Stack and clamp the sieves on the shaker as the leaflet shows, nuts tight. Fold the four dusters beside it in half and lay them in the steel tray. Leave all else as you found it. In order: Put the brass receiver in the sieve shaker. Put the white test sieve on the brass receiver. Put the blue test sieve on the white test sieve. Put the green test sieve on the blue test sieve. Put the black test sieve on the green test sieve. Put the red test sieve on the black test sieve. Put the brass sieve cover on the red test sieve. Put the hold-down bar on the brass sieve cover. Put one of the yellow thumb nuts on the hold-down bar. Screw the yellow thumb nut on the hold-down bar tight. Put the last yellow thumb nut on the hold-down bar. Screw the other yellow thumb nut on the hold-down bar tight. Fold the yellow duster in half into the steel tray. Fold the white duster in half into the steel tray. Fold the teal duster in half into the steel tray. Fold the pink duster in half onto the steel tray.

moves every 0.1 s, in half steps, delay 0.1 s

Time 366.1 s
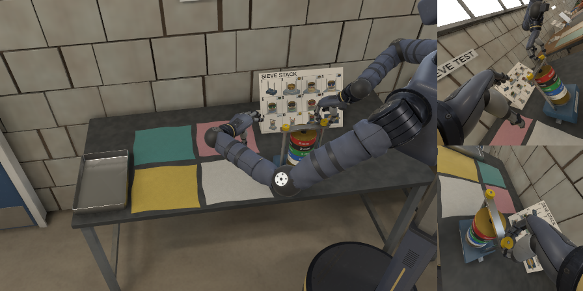C544 R598758554499600500421500561025t514524625i524565626m507563626r489543556l478542551e675704598 L524748529538582543446557439096t515512623i521394624m504394625r487393622l472396602e543718439

Rt501490499i500512499m500514499r500499502l500500502
Rt500493500i500512500m500516499r500498506l501498505
Rm500512500r500499504l501497505
Ri500503500m500503500r500499503l501498505
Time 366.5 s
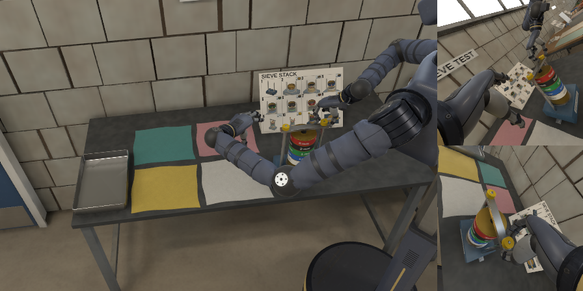C544 R598758553500600500420500561046t515516624i524576626m507578625r490541560l478541554e674704598 L524748529538582543446558439096t515512623i521394624m504394625r487393622l472396602e543718439

Rt500501500m500498500r501498504l500500503
R503500500t500501500l500500503
R506500497
R506500497500488500500r500500502
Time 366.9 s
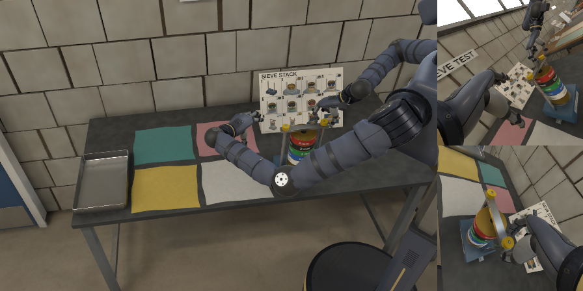C544 R599758554500600500420500560046t515516624i524577626m506578625r490539564l478539558e675704597 L524748529538582543446558439096t515512623i521394624m504394625r487393622l472396602e543718439

R501500499500474500500l501500501
R500498500500462500500r500501501
R501498501500450500500e531460520
R500500500499438501500
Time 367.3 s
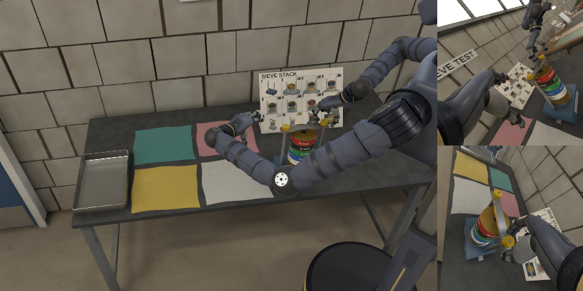C544 R599758553500600500409500541046t515516625i524577626m506577625r490540566l479539560e680699601 L524748529538582543446558439096t515512623i521394624m504394625r487393622l472396602e543718439

R500500500497430500500
R500498500499426499500
R500498500500424500500e503434519
R500500500499426501500
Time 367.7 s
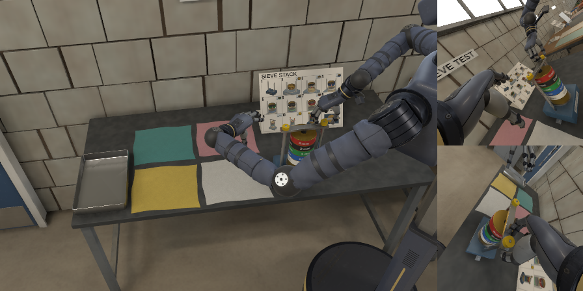C544 R599758553501600500401501488046t515516625i524577626m506577625r491540566l479539560e684687605 L524748529538582543446558439096t515512623i521394624m504394625r487393622l472396602e543718439

R500500500499430501500
R499498501499438501500
R497498503500446500500
R497498503500448500500e469478498
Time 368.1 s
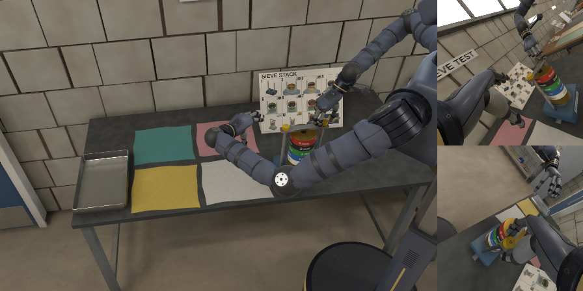C544 R599758553500600500419500442046t515516625i524577626m506577625r491540566l479539560e677673606 L524748529538582543446558439096t515512623i521394624m504394625r487393622l472396602e543718439

R500500500500442500500e486520496
R501500499499436499500
R503500500499430499500
R500498500499426501500
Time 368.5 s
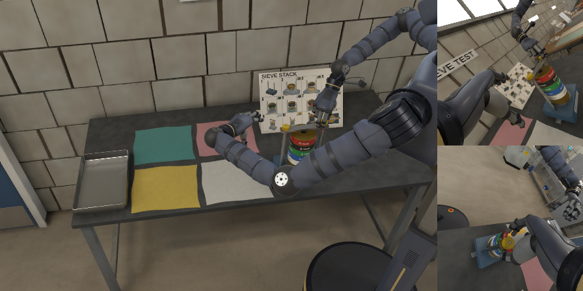C544 R599758553501600501447501415046t515516625i524577626m506577625r491540566l479539560e674676606 L524748529538582543446558439096t515512623i521394624m504394625r487393622l472396602e543718439

R499500499499426501500
R499500499500426500500e437510484
R499500499501424499500
R500500500500424500500
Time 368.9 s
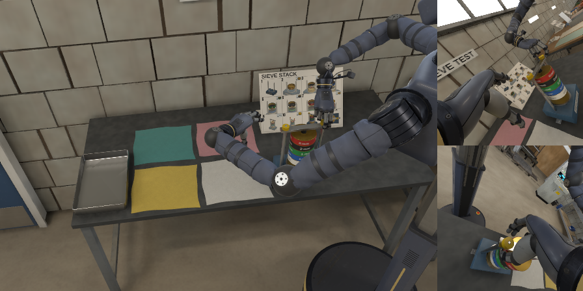C544 R599758553500600500508500400046t515516625i524577626m506577625r491540566l479539560e660681602 L524748529538582543446557439096t515512623i521394624m504394625r487393622l472396602e543718439

R501500499500432500500e443500479
R500500500501444499500
R500500500503458500500
R500500500500472500500
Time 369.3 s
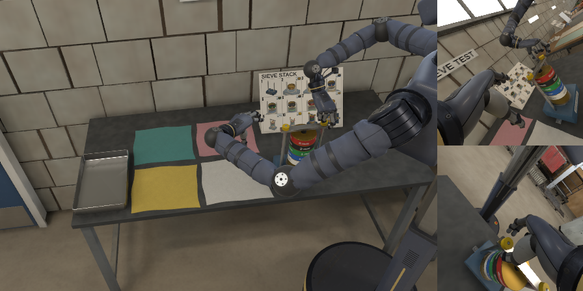C544 R599758553500600500553500415046t515516625i524577626m506577625r491540566l479539560e650682598 L524748529538582543446557439096t515512623i521394624m504394625r487393622l472396602e543718439

R501500501500486500500
hold
hold
R500500500500500500500
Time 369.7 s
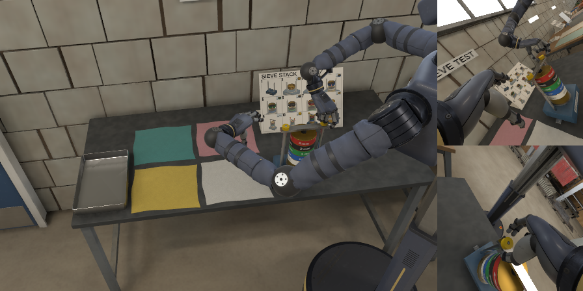C544 R599758553500600500561500421046t515516625i524577626m506577625r491540566l479539560e649682597 L524748529538582543446558439096t515512623i521394624m504394625r487393622l472396602e543718439

hold
Rt500501500i500499500
Rt500505500i500495500m500495500
hold
Rt500505500i500495500
Rt500504500i500495500m500495500
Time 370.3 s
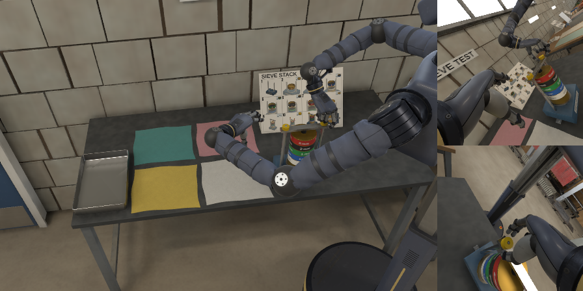C544 R599758553500600500561500421038t515520625i524573626m506573625r491540566l479539560e649682597 L524748529538582543446558439096t515512623i521394624m504394625r487393622l472396602e543718439

Rt500504500i500495500
Rt500504500i500494500m500495500
Rt500500499i500494500m500495500
Rt500499500i500494500
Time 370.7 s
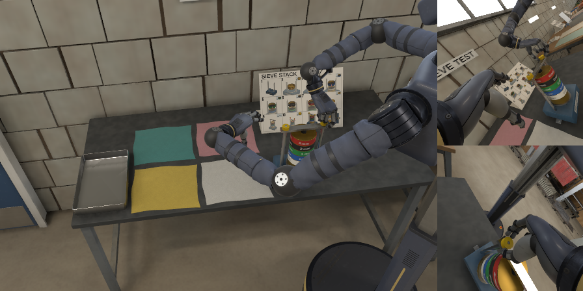C544 R599758553500600500561500421029t515523625i524567626m506568625r491540566l479539560e649682597 L524748529538582543446558439096t515512623i521394624m504394625r487393622l472396602e543718439

Ri500494500m500495500
Ri500494500m500495500
Ri500499500
Rm500495500
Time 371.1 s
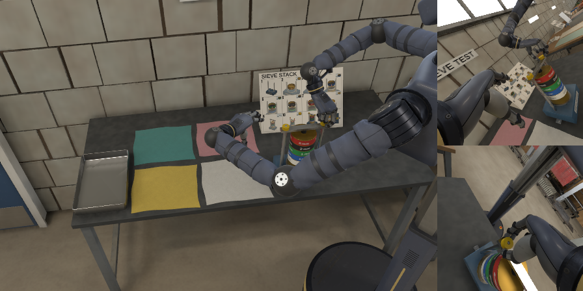C544 R599758553500600500561500421025t515521625i524561626m506562625r491540566l479539560e649682597 L524748529538582543446558439096t515512623i521394624m504394625r487393622l472396602e543718439

Rt500503500i500497499m500499500
Rt501511498i499493498m500497498r499500499l500500499
Rt501517496i499490497m499494497r500500497l500500497
hold
Rt501516496i498490497m499493497r500500497
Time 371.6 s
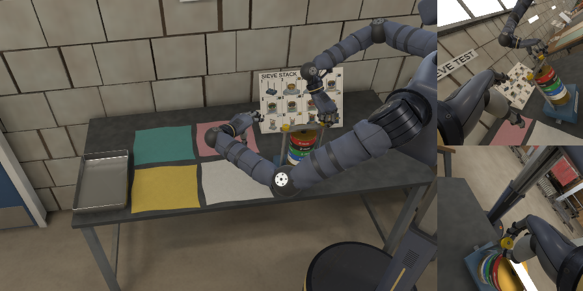C544 R599758553500600500561500421022t515524624i524560626m506561625r490540563l479539557e649682597 L524748529538582543446558439096t515512623i521394624m504394625r487393622l472396602e543718439

Rm500492497r500500497l501501498
Ri498489497l501501498
Rt501516496r500500497l501501498
Rt501517496r500500497l500500498
R500500500500504500500l500500498
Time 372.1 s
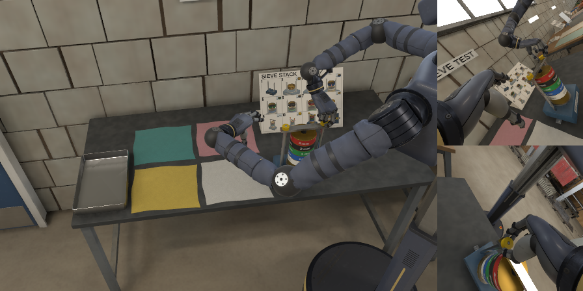C544 R599758553500600500561500421021t515524624i524560626m506561625r491540560l479540555e649682597 L524748529538582543446558439096t515512623i521394624m504394625r487393622l472396602e543718439

R500500500500514500500t501518495r500501498l500500498
R500500500500524500500i497489496l500500498e516492509
R499500499500534500500t502519495r499501499l500501498
R499500499500542500500m499491496r499501499
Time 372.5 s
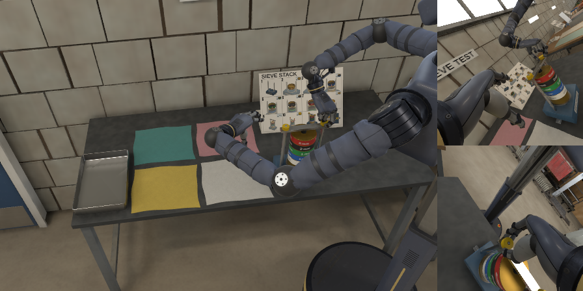C544 R599758553500600500550500413021t514524624i524559626m506561625r491541558l479540552e652681599 L524748529538582543446558439096t515512623i521394624m504394625r487393622l472396602e543718439

R497500500500548500500 L500500500
R497500500501550501500
R499500501501552501500i498489496r500501499
R499500501499554501500t503521494i498488495m500491496e546492515
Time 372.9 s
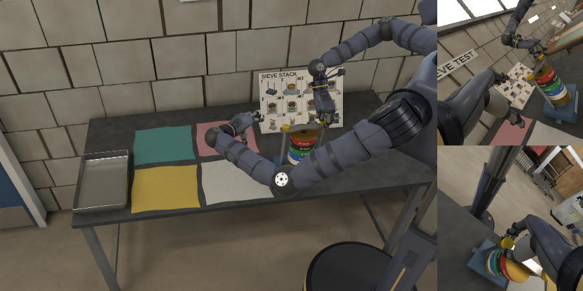C544 R599758553500600501515501401021t514524624i524559626m506561625r490541557l478541551e661682602 L524748529538582543446558439096t515512623i521394624m504394625r487393622l472396602e543718439

R499500501499552501500r500501499
R499500501500552500500r500501499
R499500501500552500500
R499500501500552500500e532482509
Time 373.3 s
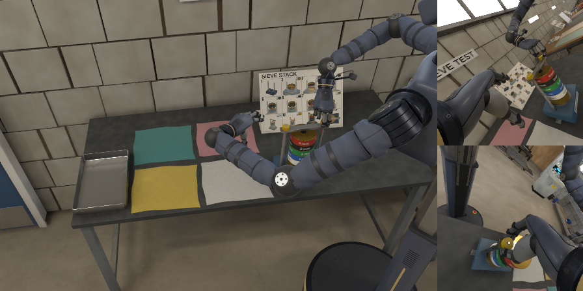C544 R599758553500600500480500402020t514524624i524559625m506561625r490542556l478541551e668680604 L524748529538582543446558439096t515512623i521394624m504394625r487393622l472396602e543718439

R500500500500552500500
R501500501500552500500
R500500503500552500500
R501500501501552499500
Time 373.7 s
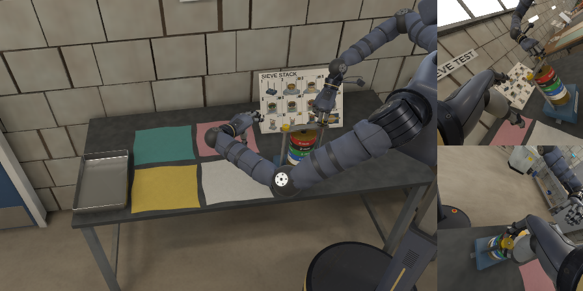C544 R599758553500600500439500421020t514525624i524559625m506561625r490543556l478541551e675675606 L524748529538582543446558439096t515512623i521394624m504394625r487393622l472396602e543718439

R503500500501552499500e518496502
R503500500500552500500
R501500501500552500500
R501500501500554500500t505520495
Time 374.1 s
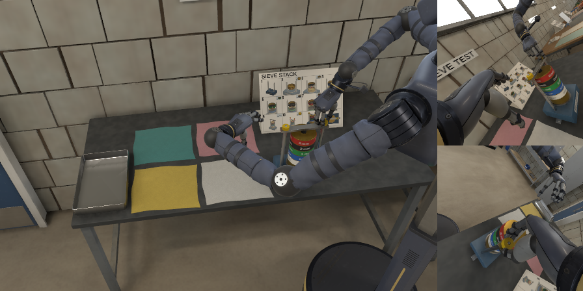C544 R598758553500600500413500450020t513525624i524559625m506562625r490543556l478541551e680678606 L524748529538582543446558439096t515512623i521394624m504394625r487393622l472396602e543718440

R503500500501554499500
R503500500501554499500
R503500500501554499500
R503500500500554500500
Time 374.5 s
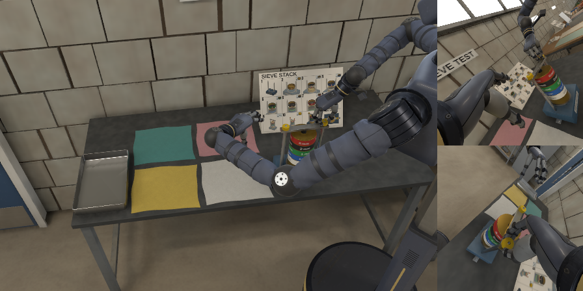C544 R598758553500600499401500489020t514525624i524559625m506562625r490543556l478541551e684689604 L524748529538582543446558439096t515512623i521394624m504394625r487393622l472396602e543718440

R503500500500554500500t506520495i497487496
R503500500501554499500
R503500500501552499500
R501500499501550499500e468534486
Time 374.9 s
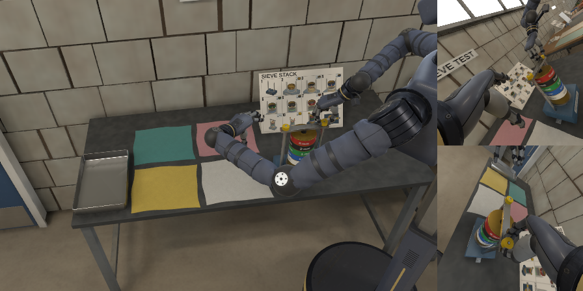C544 R598758554499600499404500529021t515525624i524560626m506562625r490543556l478541551e681699601 L524748529538582543446557439096t515512623i521394624m504394625r487393622l472396602e543718440

R503502497501544499500
R503502497500536497500
R504500499500528497500
R503500497501518499500
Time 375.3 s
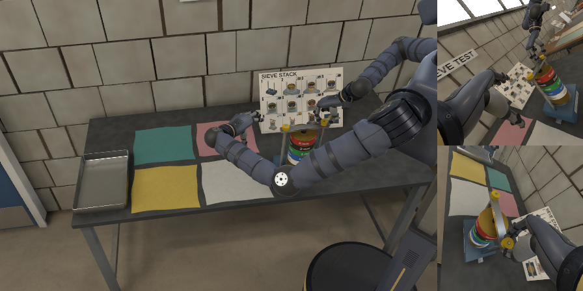C544 R598758554499600499417500556020t516525625i524560626m506561625r490543556l478541551e676704598 L524748529538582543446558439096t515512623i521394624m504394625r487393622l472396602e543718439

hold
hold
Rt502514497i498490497m500493498
Rt501504499i499497499m500498499
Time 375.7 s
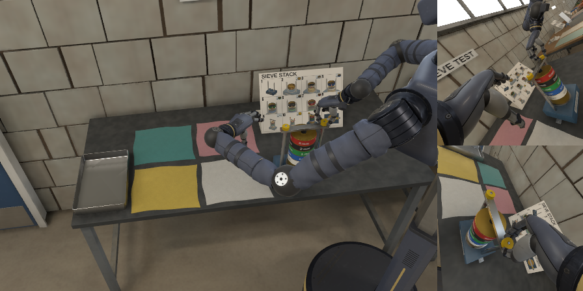C544 R598758554499600500421499561023t515524625i524561626m506563625r490543556l478541551e675705597 L524748529538582543446558439096t515512623i521394624m504394625r487393622l472396602e543718439

Rt500499500i500501500m500501500
R503502497t500498500i500502500m500502500
Rt500497500i500503500m500503500
Rt500496500i500505500m500505500r500500501
Rt500489499i500517498m500514499r500497503l501498503
Rt500493500r500498506l500498505
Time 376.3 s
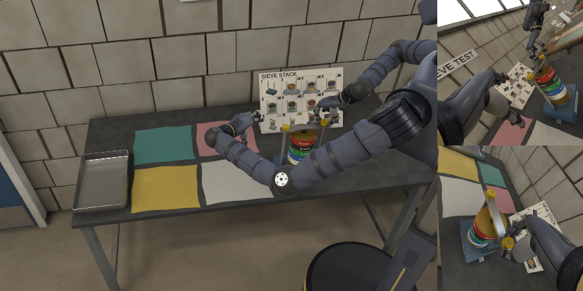C544 R598758554499600500420500561034t515519624i524568626m506569625r490542557l479541552e675705597 L524748529538582543446558439096t515512623i521394624m504394625r487393622l472396602e543718439

Rt500497500i500510499m500509500r500499504l500499504
Rm500502500r500500503l500499502
Rr500500502l500500502
R504498499
R506498497500496500500r500500502
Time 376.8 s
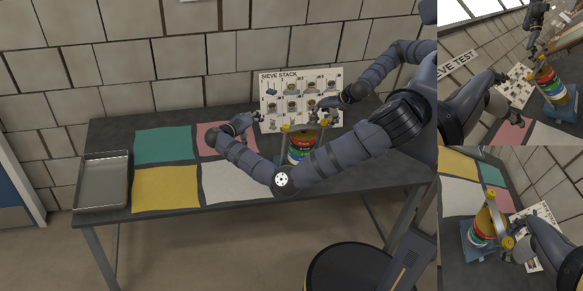C544 R599758554500600500420500561046t515516624i524578625m506578625r490540562l478539556e675705597 L524748529538582543446558439096t515512623i521394624m504394625r487393622l472396602e543718439

R504500499500486500500r500500502l501500502
R501500499500474500500r500500502e515476514
R501500499500458500500r500500502
R500500500499446499500r500500502l500500501
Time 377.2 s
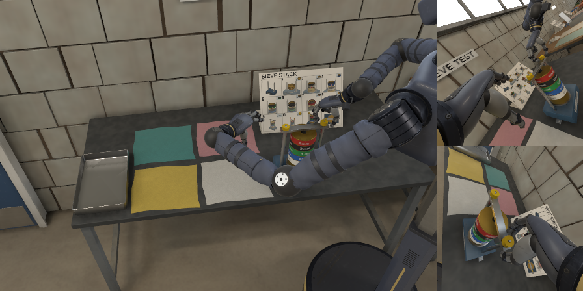C544 R599758553500600500412500548046t515516624i524578625m506577625r490540564l479539558e679701600 L524748529538582543446558439096t515512623i521394624m504394625r487393622l472396602e543718439

R501500501499436499500l500500501
R501498501500428500500e531446520
R500498500499426501500
R500500500499426501500
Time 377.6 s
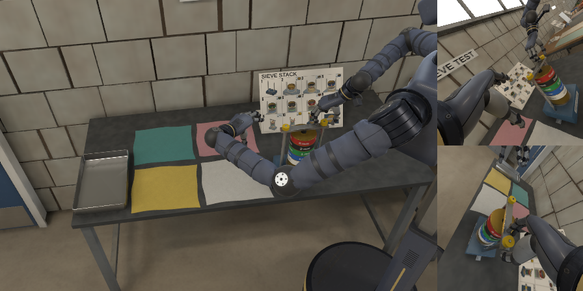C544 R599758553501600501400501499046t515516624i524578625m506577625r490540566l479539559e685690604 L524748529538582543446558439096t515512623i521394624m504394625r487393622l472396602e543718439

R500500500499428501500e481430515
R500498500497432500500
R499498501499438499500
R499498501500444500500
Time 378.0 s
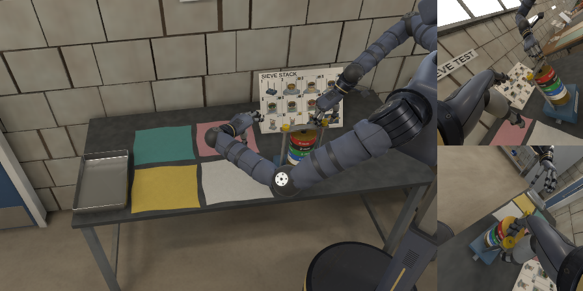C544 R600758553501600500414501449046t515516624i524578625m506577625r490540566l479539559e678674606 L524748529538582543446557439096t515512623i521394624m504394625r487393622l472396602e543718439

R499500501500448500500e480494499
R499500501500442500500
R501500499499434501500
R501498499499430501500
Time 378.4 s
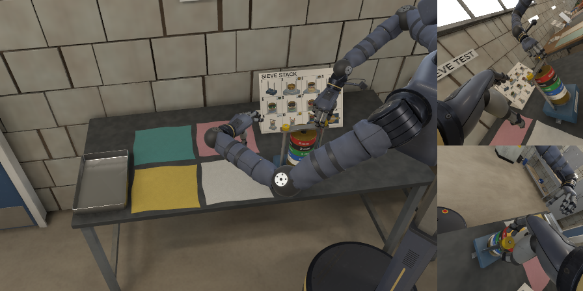C544 R599758553500600501444501417046t515516624i524578625m506577625r490540566l479539559e674677606 L524748529538582543446558439096t515512623i521394624m504394625r487393622l472396602e543718439

R500500500500426500500
R499500499500424500500
R499500499500426500500
R500500500500426500500e434504481
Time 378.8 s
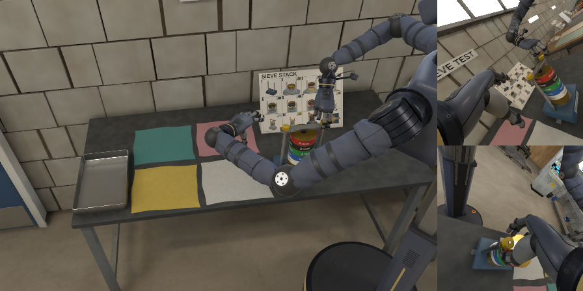C544 R599758553500600500497500400046t515516624i524578625m506577625r490540566l479539559e664682603 L524748529538582543446557439096t515512623i521394624m504394625r487393622l472396602e543718439

R500500500500426500500
R500500500501434499500
R500500500501446499500
R500500500500462500500
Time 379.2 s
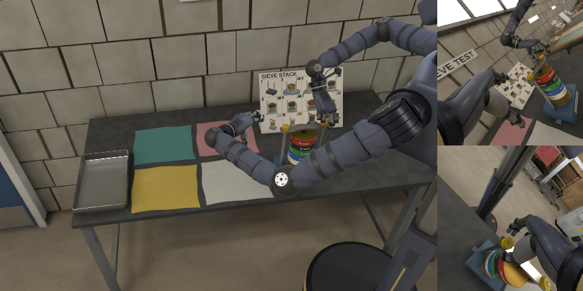C544 R599758553500600500547500412046t515516624i524578625m506577625r490540566l479539559e651682598 L524748529538582543446558439096t515512623i521394624m504394625r487393622l472396602e543718439

R500500500500474500500e478492490
hold
R500500500503496500500
hold
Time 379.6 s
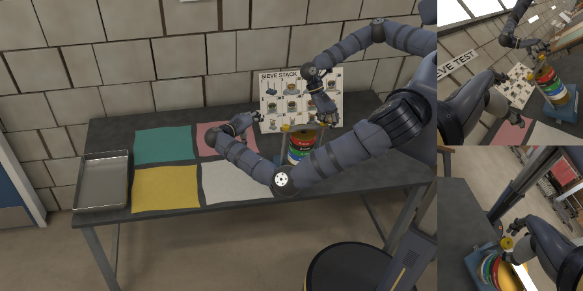C544 R599758553500600500561500421046t515516624i524578625m506577625r490540566l479539559e648681597 L524748529538582543446558439096t515512623i521394624m504394625r487393622l472396602e543718439

R500500500500500500500
hold
Rt500503500i500498500m500498500
Rt500505500i500495500m500496500
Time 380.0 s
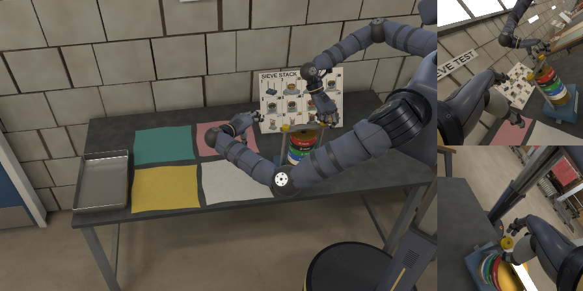C544 R599758553500600500561500421046t515517624i524577625m506577625r490540566l479539559e648681597 L524748529538582543446558439096t515512623i521394624m504394625r487393622l472396602e543718439

Rm500496500
Rt500505500i500495500m500496500
Rt500504500i500495500m500496500
Rt500504500m500496500
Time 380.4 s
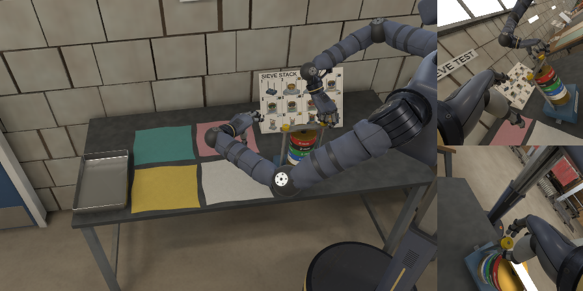C544 R599758553500600500561500421034t515522625i524571625m506572625r490540566l479539559e648681597 L524748529538582543446558439096t515512623i521394624m504394625r487393622l472396602e543718439

Rt500504500i500496500m500496500
Rt500504500i500496500m500496500
Rt499500500i500496500m500496500
Ri500496500m500496500
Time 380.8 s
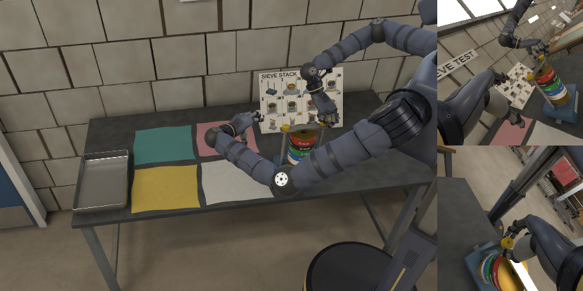C544 R599758553500600500561500421027t515524625i524566625m506567625r490540566l479539559e648681597 L524748529538582543446558439096t515512623i521394624m504394625r487393622l472396602e543718439

Ri500495500m500496500
Rm500496500
Ri500495500m500496500
Rt500504500i500499500m500499500
Rt501511498i499496499m500497499r500500499l500500499
Rt501518496i498494498m500495498r500500497l500500497
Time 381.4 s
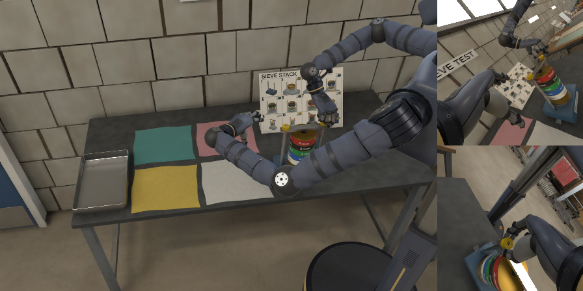C544 R599758553500600500561500421024t515523625i524562626m506563625r490540566l479539559e648681597 L524748529538582543446558439096t515512623i521394624m504394625r487393622l472396602e543718439

Rt502520494i498491497m500492496l501500497
Rr500500497
Rt502520494i498489496m499490496r500500497l501501498
Rl500500498
Rt502521494r500500497l500500498
Rm500490496r500500497l500500498
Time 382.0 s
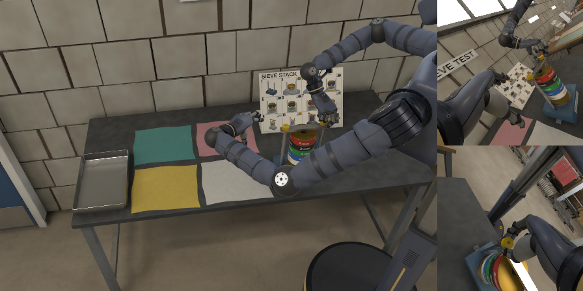C544 R599758553500600500561500421021t515526624i523562625m506563625r490540561l479540555e648681597 L524748529538582543446558439096t515512623i521394624m504394625r487393622l472396602e543718439

R499498499500508500500l500501498
R499498499500516500500i499489497r500501497l500501498
R501498499500526500500
R501500499500536500500
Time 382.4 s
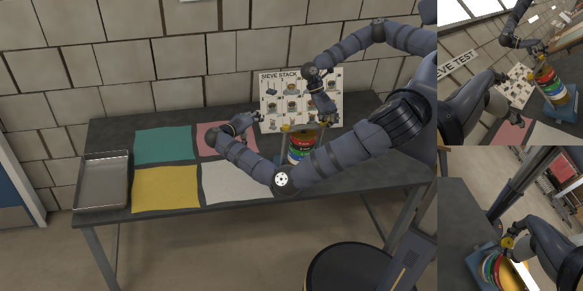C544 R599758553500600500554500416021t515526624i524561625m506563625r490541558l479540553e651682598 L524748529538582543446558439096t515512623i521394624m504394625r487393622l472396602e543718439

R500500500500544500500t502522494r499501499l500501499
R500498500500550500500e539496516
R500500497500552500500
R499500499499552501500r500501499
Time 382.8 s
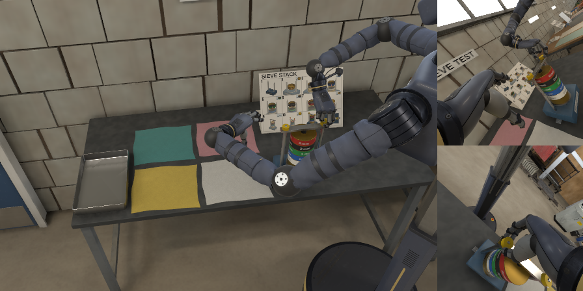C544 R599758553501600500522500403021t514526624i525561626m506563625r490542557l478541552e659682601 L524748529538582543446558439096t515512623i521394624m504394625r487393622l472396602e543718439

R500500500499552501500
R500500500500552500500e545490514
R499500499500552500500
R499500499500552500500t505522494
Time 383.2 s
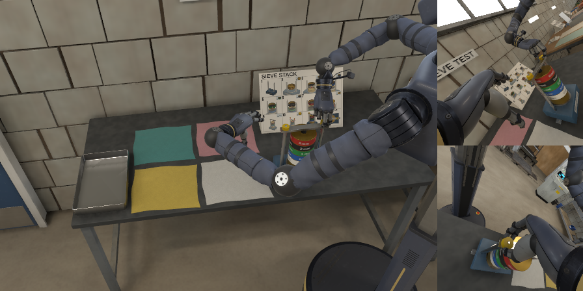C544 R599758553501600500487500401021t513526624i525561626m506563625r490542556l478541551e666681604 L524748529538582543446558439096t515512623i521394624m504394625r487393622l472396602e543718440

R500500500501552501500t505520495i497491497m499491497e532480509
R500500500501552501500t504517496i498492497m500492497
R500500500500552500500t504518495
R500500500500552500500i498491497
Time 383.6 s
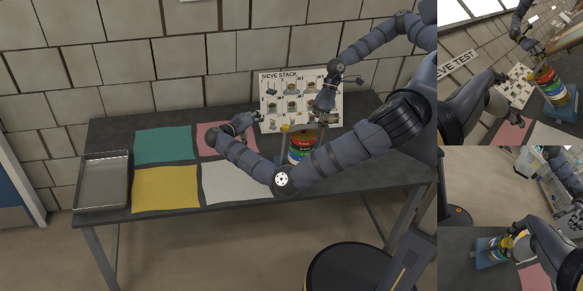C544 R599758553500600500450500414021t515526625i524561626m506562625r490542556l478541551e673677606 L524748529538582543446558439096t515512623i521394624m504394625r487393622l472396602e543718439

R503500500500552500500t503520494i498490496m499491496
R501500499499552499500t503521494m499490496e523508501
R501500499499552499500t504522493i498489496
R501500499500554500500
